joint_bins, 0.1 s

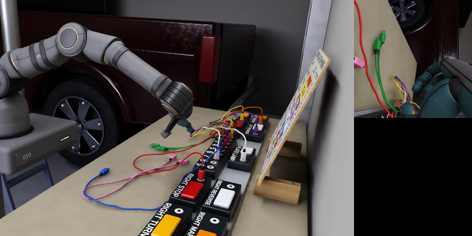R joints -15 57 -21 62 -105 -91 9, 563 201 124, 35 58 -73, -76 63 14, 11, tips 14 22 91, 14 56 91, 5 36 63. Torso joints 565. Base. Camera 834 -661 432, -32 90 -29, 93 35 6

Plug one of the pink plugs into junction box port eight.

128 138 129 123 129 131 121 36 128 128 128 128 128 128 128 128 128 128 128 128 128
